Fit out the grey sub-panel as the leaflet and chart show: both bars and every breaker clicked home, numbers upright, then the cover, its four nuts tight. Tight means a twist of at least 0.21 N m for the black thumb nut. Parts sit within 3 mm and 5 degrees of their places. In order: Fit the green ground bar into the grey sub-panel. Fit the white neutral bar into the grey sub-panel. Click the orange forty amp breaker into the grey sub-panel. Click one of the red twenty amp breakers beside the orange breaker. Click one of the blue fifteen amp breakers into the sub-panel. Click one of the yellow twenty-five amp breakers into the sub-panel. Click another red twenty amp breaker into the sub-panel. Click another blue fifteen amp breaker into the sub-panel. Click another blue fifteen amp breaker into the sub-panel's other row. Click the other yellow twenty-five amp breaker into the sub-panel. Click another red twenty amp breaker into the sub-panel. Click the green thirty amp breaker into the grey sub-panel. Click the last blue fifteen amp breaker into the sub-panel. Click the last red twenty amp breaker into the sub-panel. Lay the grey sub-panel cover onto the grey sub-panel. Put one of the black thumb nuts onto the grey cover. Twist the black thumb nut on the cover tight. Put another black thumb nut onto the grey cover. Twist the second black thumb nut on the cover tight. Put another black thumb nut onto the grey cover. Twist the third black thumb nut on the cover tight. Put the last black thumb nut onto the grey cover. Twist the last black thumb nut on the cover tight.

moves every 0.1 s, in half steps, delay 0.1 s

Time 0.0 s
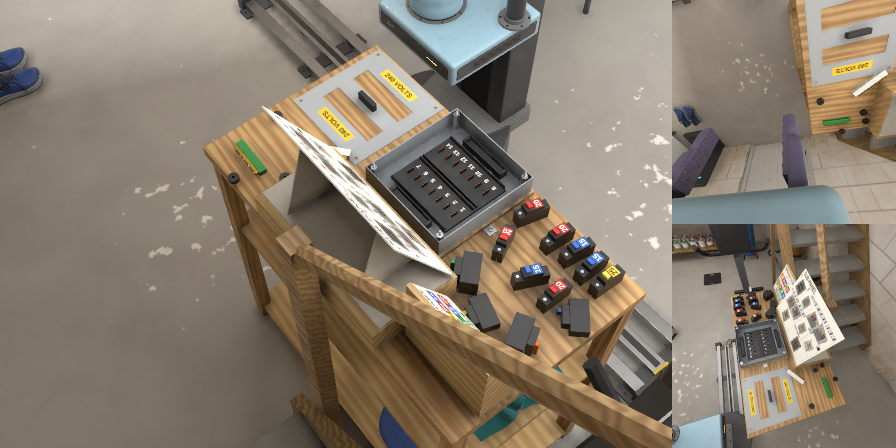C556 R468824641501600501557500418072e534775690

hold
R495508493500496500500
R489518481497488499482
R479536461495476498500
R468556442492464497473
R459574424489456496500
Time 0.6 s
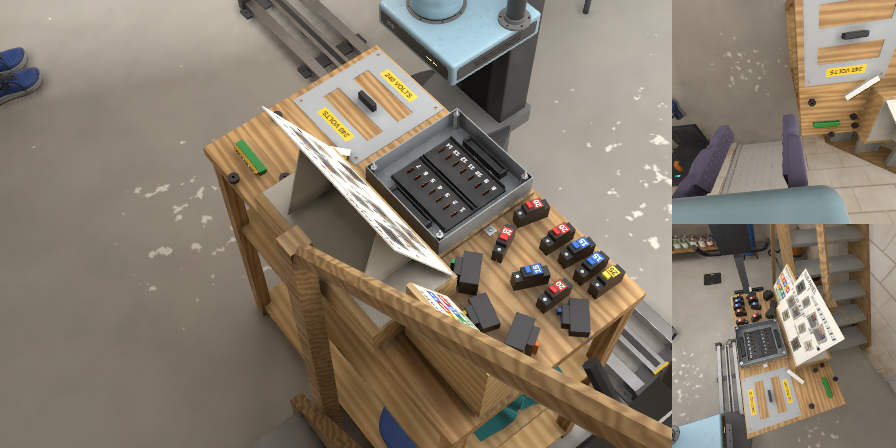C556 R465830635502600498568497427051e531776686

R452584414485450496500
R449586411484446498500
R448586409485446500500
R450588408483446501500
R450588408481446502500
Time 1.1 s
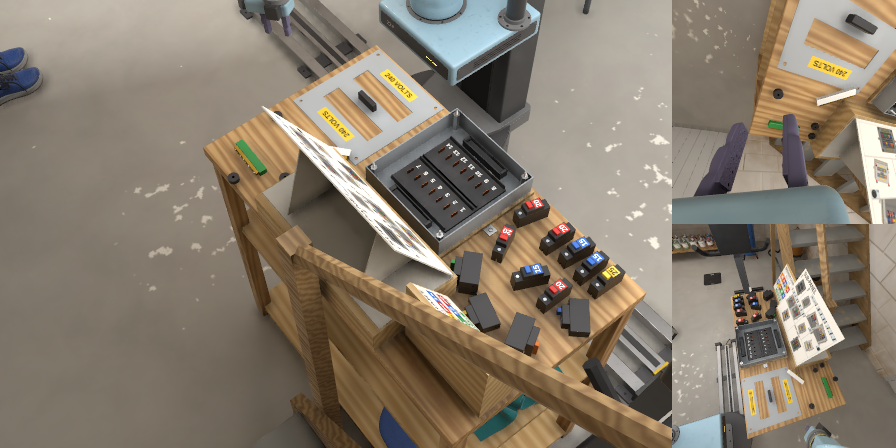C556 R451853612509599488594488468038e513786669

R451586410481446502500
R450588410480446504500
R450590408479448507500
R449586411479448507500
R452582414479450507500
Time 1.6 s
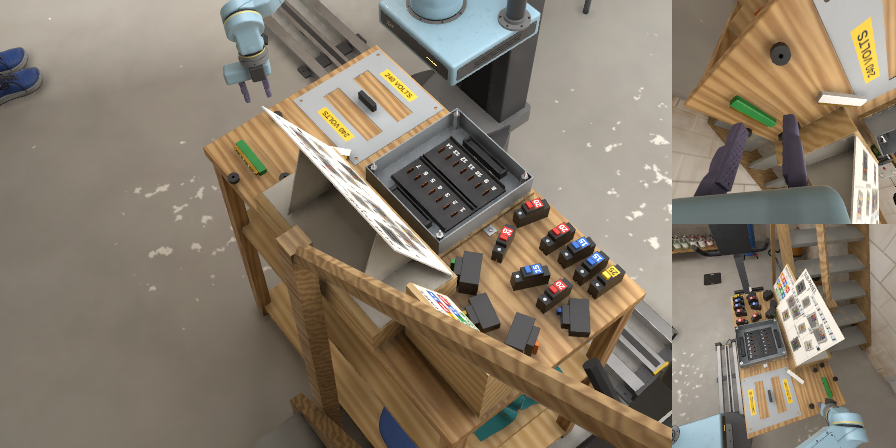C556 R438877587515596477597489520038e492807654

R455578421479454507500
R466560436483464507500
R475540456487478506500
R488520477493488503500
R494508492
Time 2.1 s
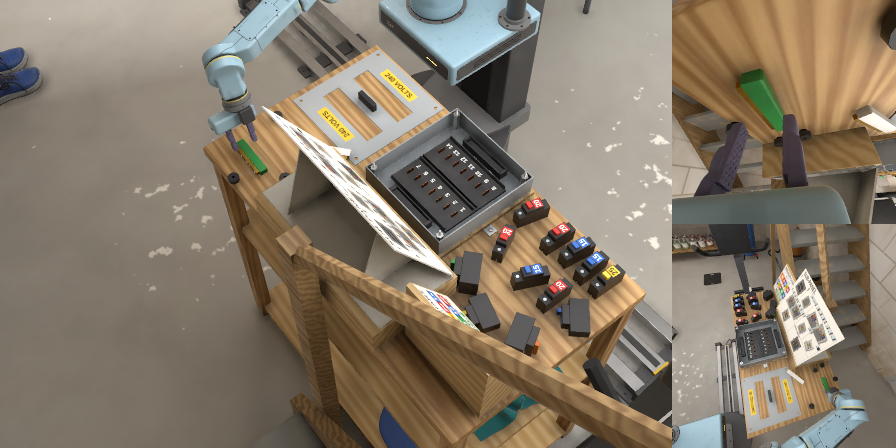C556 R429893571520593469585499552038e477835644

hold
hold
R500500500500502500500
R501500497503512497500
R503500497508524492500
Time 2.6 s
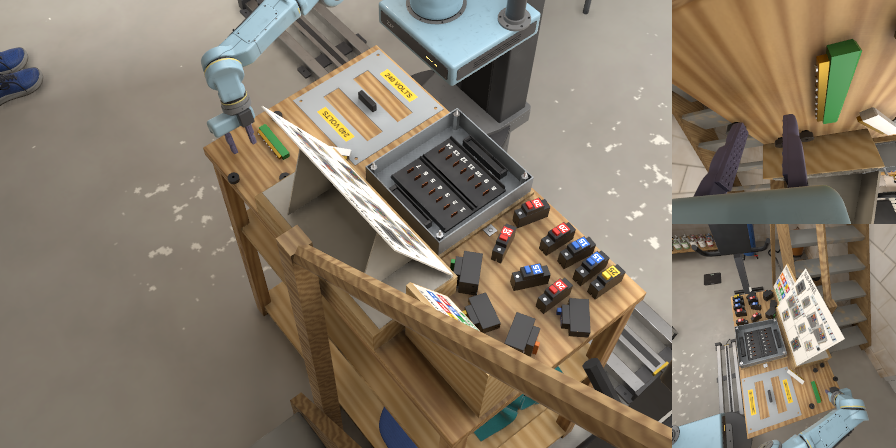C556 R428894570520593468586499552038e477838643

R507502495514546487500
R507502497520566485500
R509500496523580483500
R508500494524588481500
R508500494523590482500
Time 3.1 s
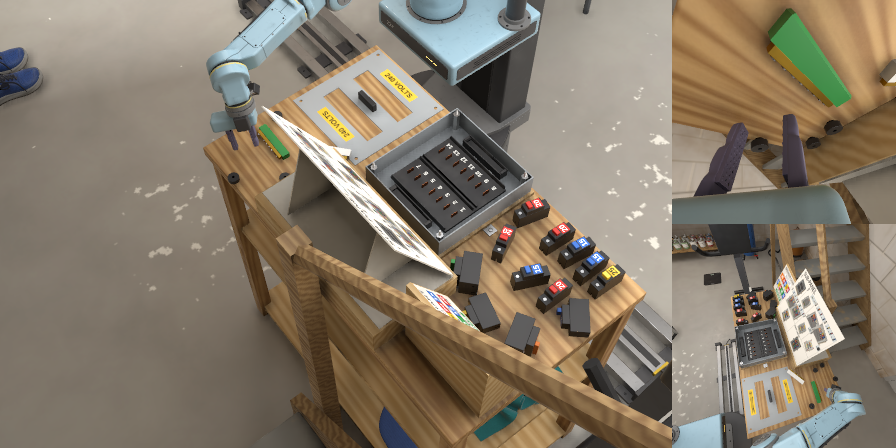C556 R430894569516595474598483496038e480838639

R508502494523592483500
R510500493522592486500
R510502493520592487500
R509500496519592489500
R511500495518594492500
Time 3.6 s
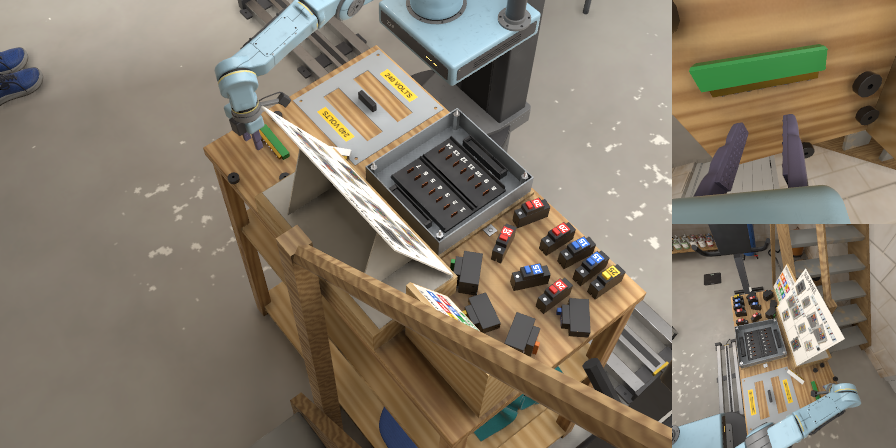C556 R432894568510598483555480419038e485839634

R510500493517594493500
R508500494517594493500
R508502494515596496500
R511502495514598498500
R511500495511594500500
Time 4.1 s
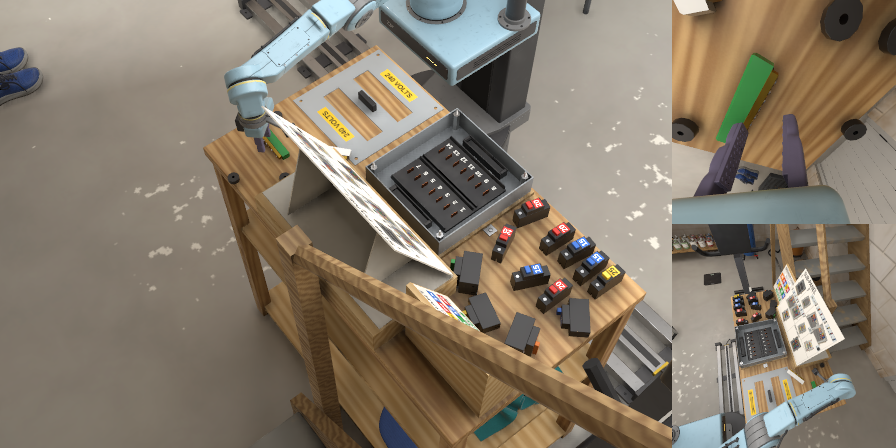C556 R435894566504600493467495406038e490842628

R507502495510586502500
R505502496509570501500
R503502497504546500500
R500500500503526501500
hold
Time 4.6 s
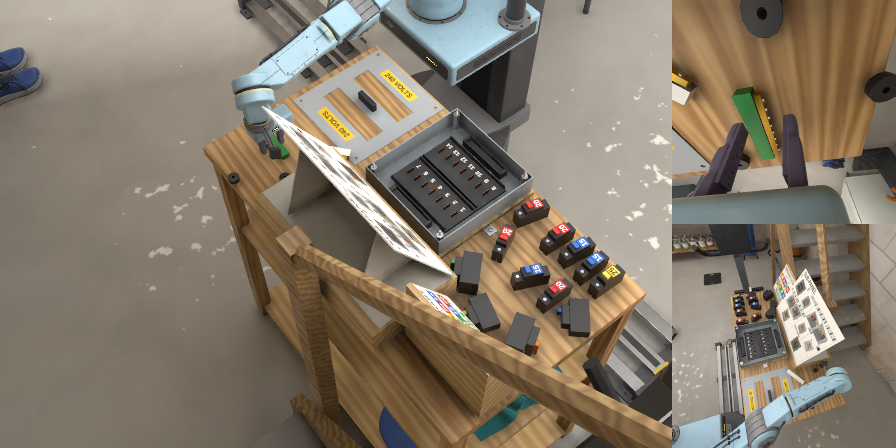C556 R437895565500600500417500444038e492847625

R500502500
hold
hold
R502500510
R503504523e533454495
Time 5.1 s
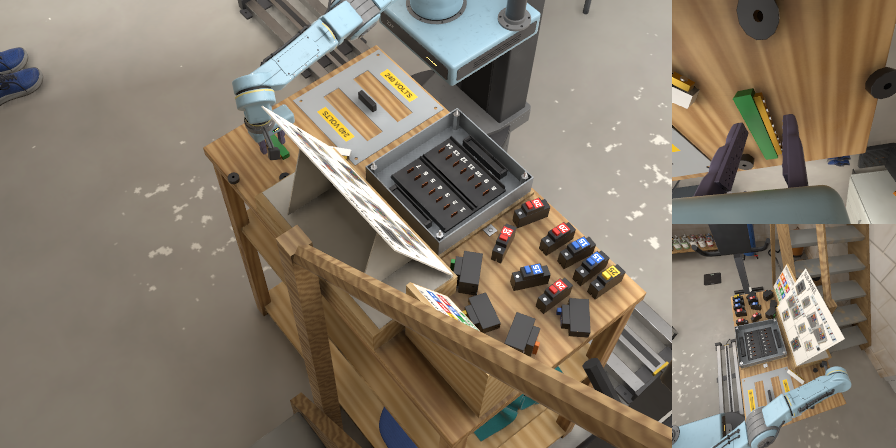C556 R437895565500600500416500446038e492847625

R505512531
R499524533
R497526528
R499524518500498500500
R501518508
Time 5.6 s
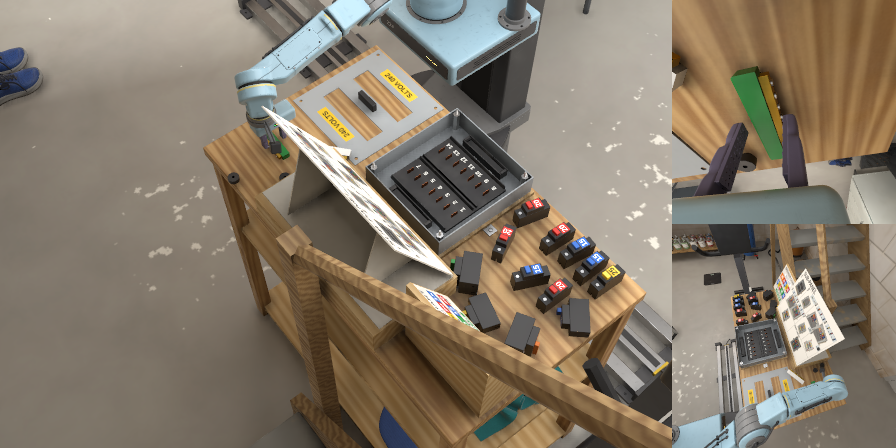C556 R437900573500600500416500445038e499837625

R503508503
R503502501
hold
hold
R500500500500500500461
hold
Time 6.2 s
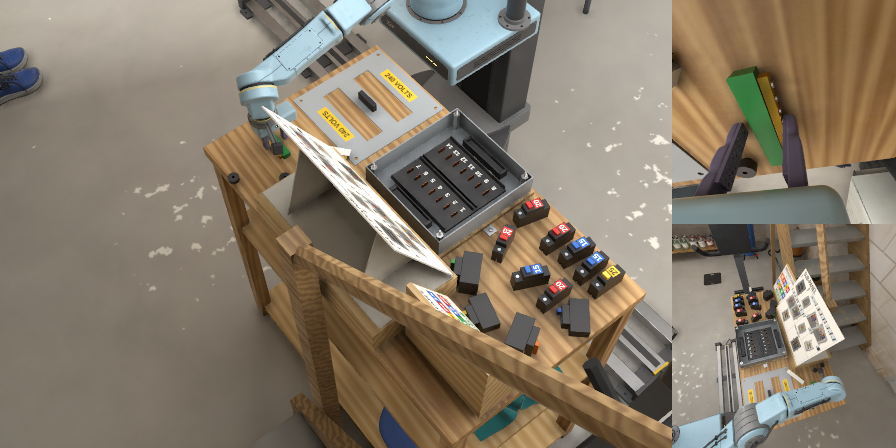C556 R437901574500600500417500445038e500836624

hold
hold
hold
hold
hold
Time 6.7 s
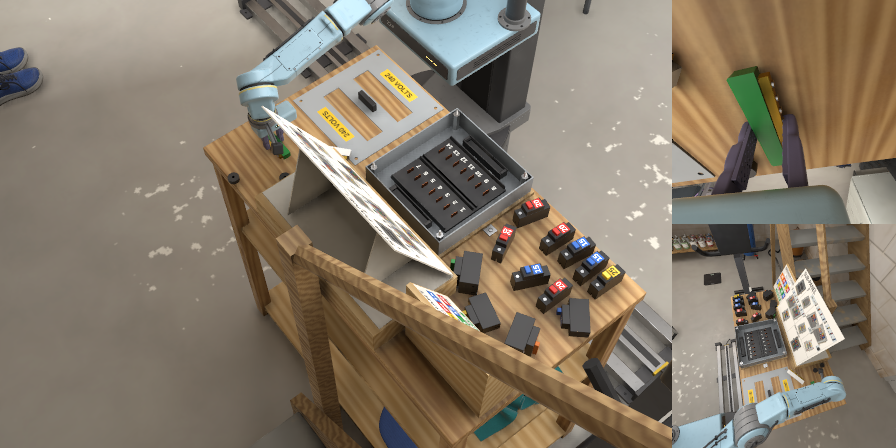C556 R437901574500600500417500445027e500836624

hold
R503490503500496500500
R509482505500486500500
R524474511500466500500
R541476519501444502500
R558478527501420502500
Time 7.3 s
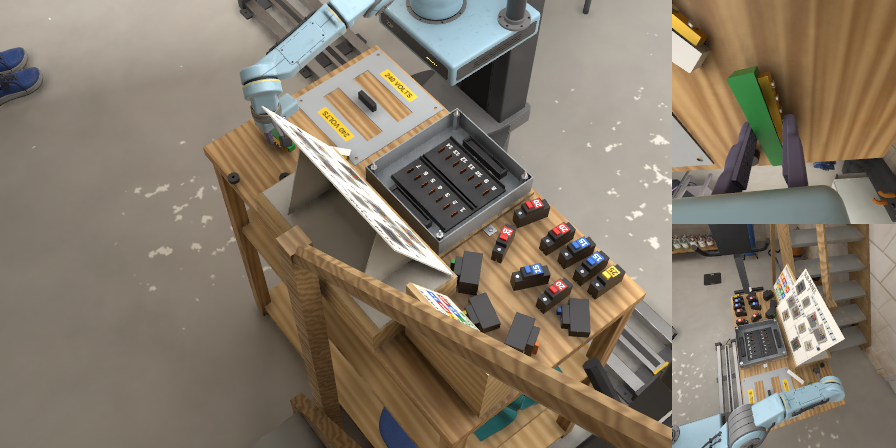C556 R441897576500600500429500430027e503831625

R569486534502404499500
R572492536502396499500
R574492536503394501500
R576492535503394501500
R576492535500394500500
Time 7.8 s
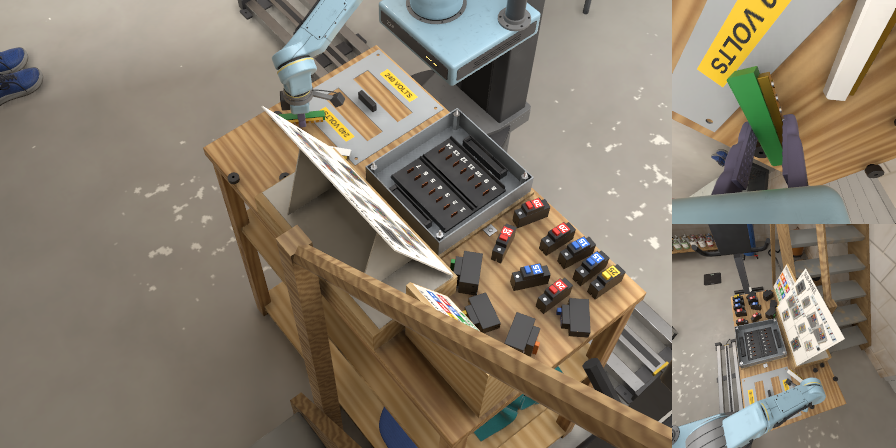C556 R460894585500600500515500401027e513809635

R575492537500392500500
R574492536503394501500
R573492534503394501500
R574492536500394500500
R575492537500394500500
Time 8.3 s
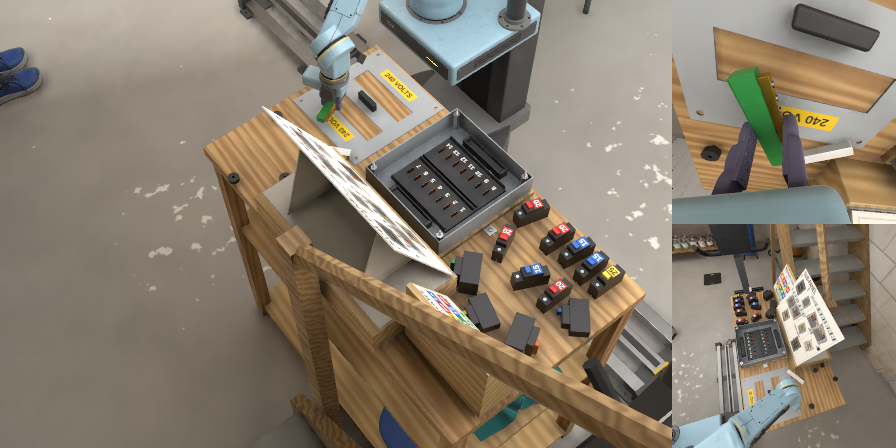C556 R481892595500600500593500463027e518795649

R573492534501396502500
R566496532501404502500
R556498528500418500500
R540502518502442499500
R524504511502466499500
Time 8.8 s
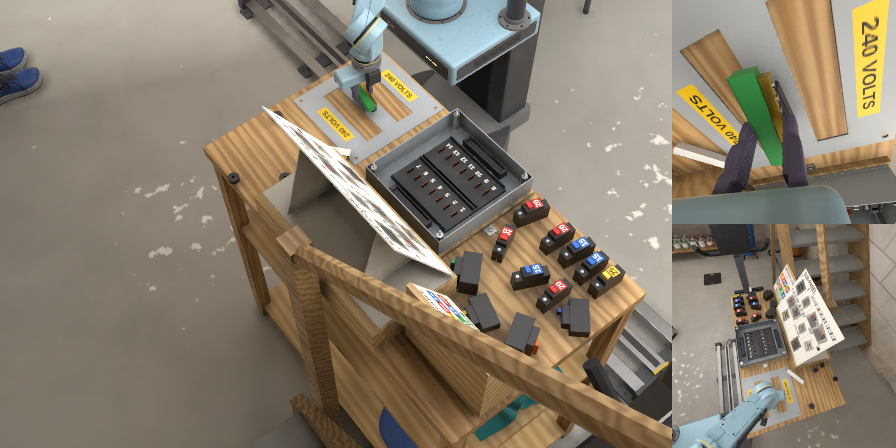C556 R499891603500600500588500548027e522787661

R511502504500484500500
hold
R500500500
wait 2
R500502500499500503500
R500502500498500505500
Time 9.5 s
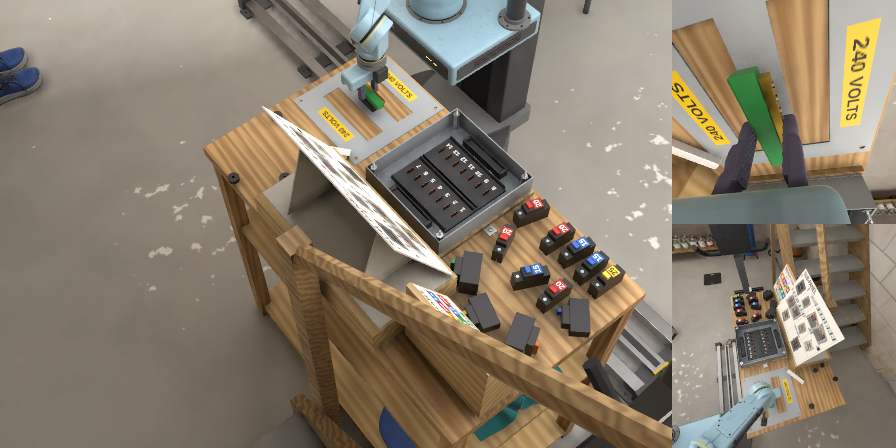C556 R501891604500600500582500557027e522786662

R500504500497500508500
R500506500495500509500
R500508500497502508500
R500508500498502505500
R500508500499500503500
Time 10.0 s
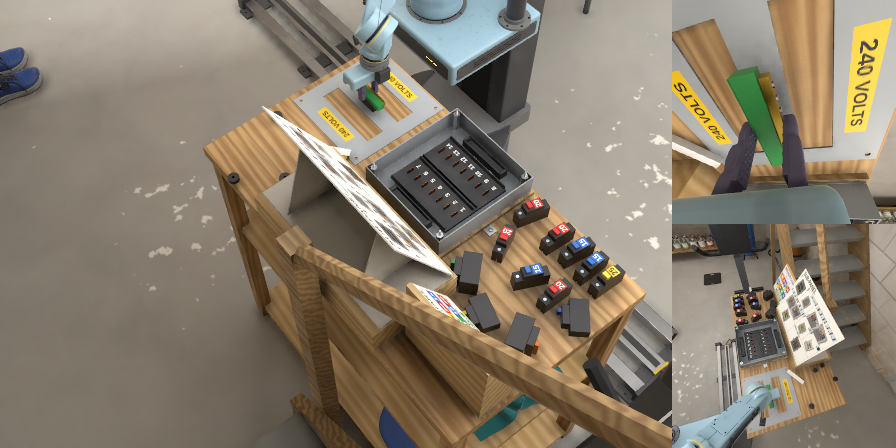C556 R501893604493600497582507557027e525786662

R498504501
hold
hold
hold
R500500500500500500510
hold
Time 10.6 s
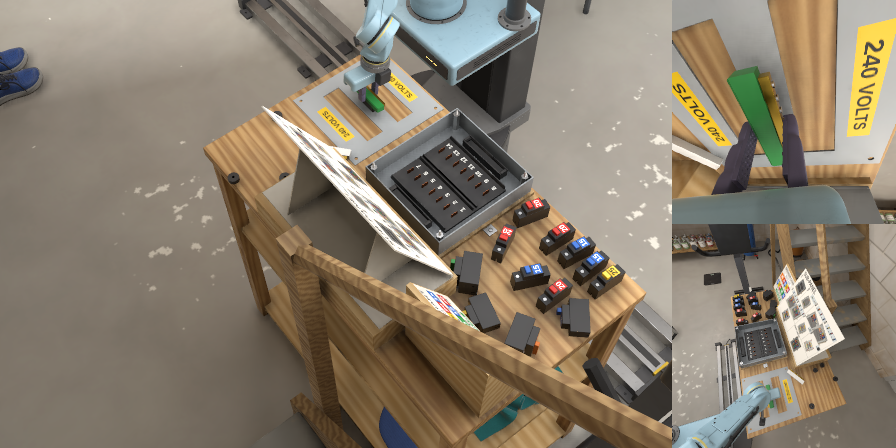C556 R501894604492600497582508557027e525786661

hold
hold
hold
R501496502
R503484503
R503466503
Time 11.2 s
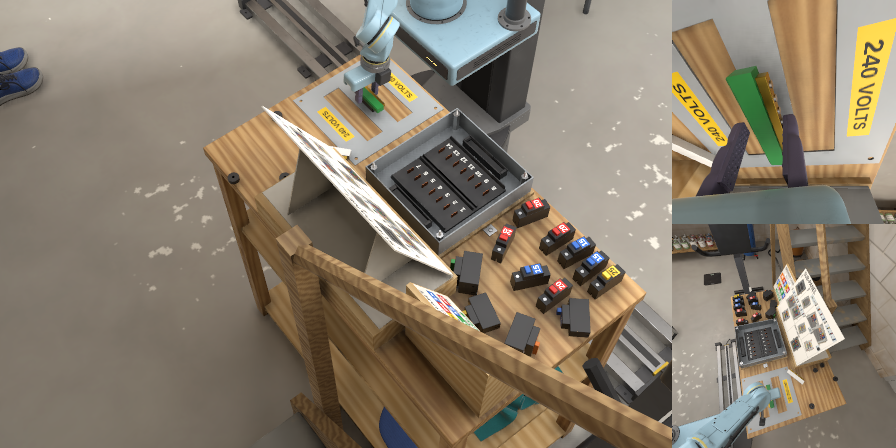C556 R501894604492600497582508557037e525786662

R500450500
R497442499
R499446498
R500460500
R499476498
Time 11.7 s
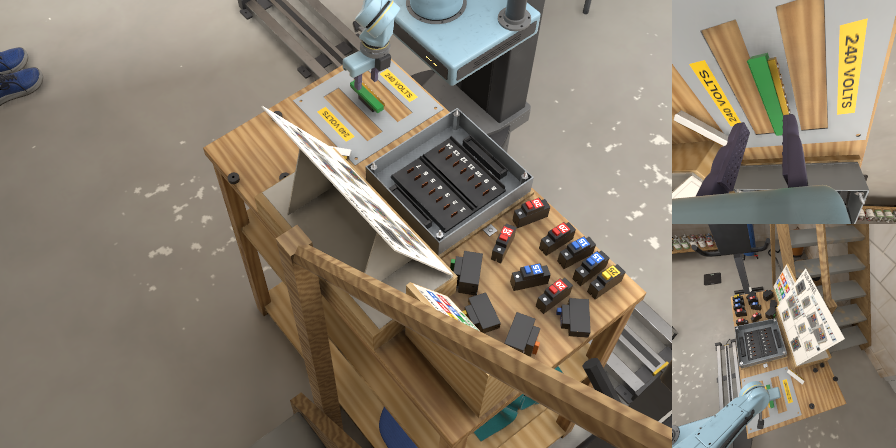C556 R501881604492600496582509557037e528782668

hold
R500498500
hold
hold
B500502500
B500507500
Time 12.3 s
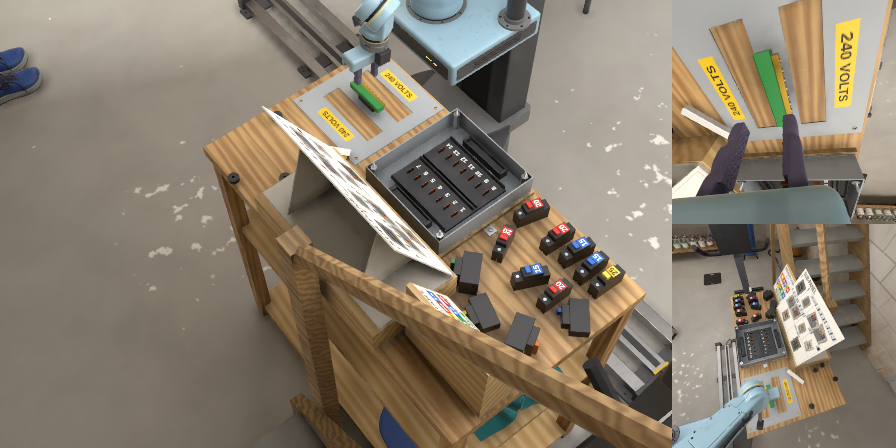C556 R501878604492600497582509557037e529781670

B500514500
B500522500
B500530500
B500537500
B500543500
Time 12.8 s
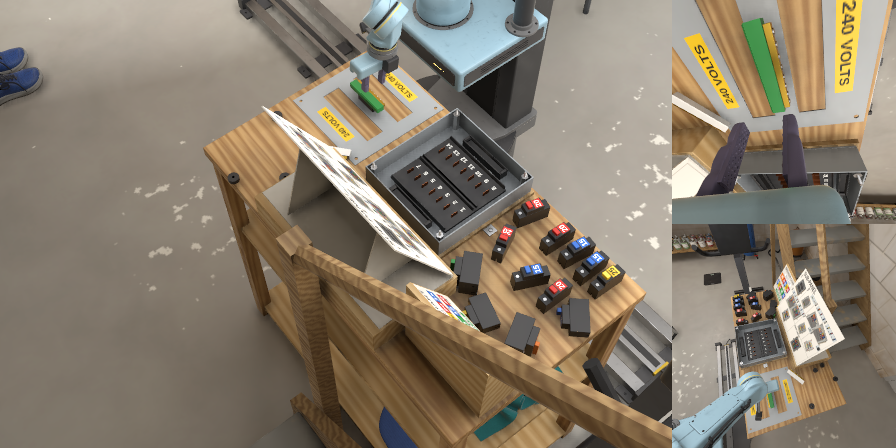C556 R506878597492600497582509557037e534781662

B500548500
B500553499
B500558499
B500561500
B500564500
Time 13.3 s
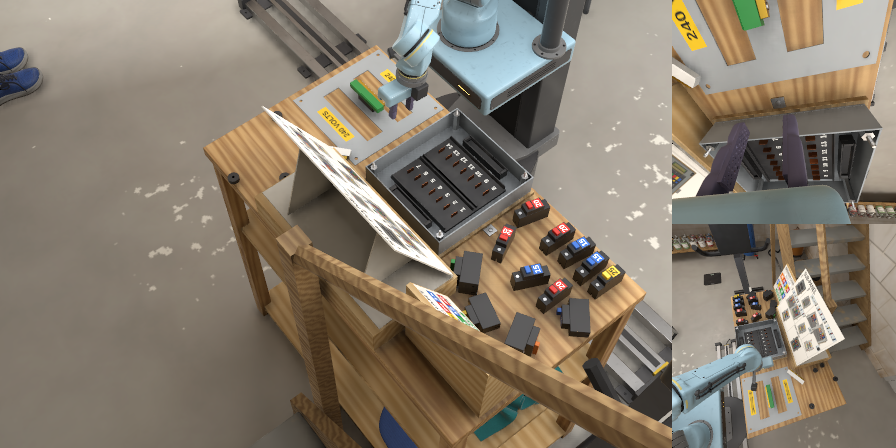C556 R522878574492600497582509556037e550781640

B500567500
B499568500
B499568500
B500568499
B500566499
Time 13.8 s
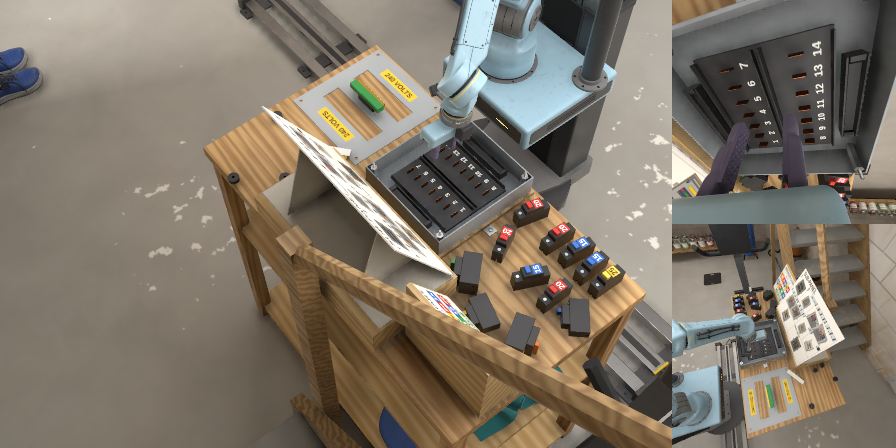C556 R544878544492600497582509557037e571781610

B500564500
B500561500
B500557500
B500553500
B499548500
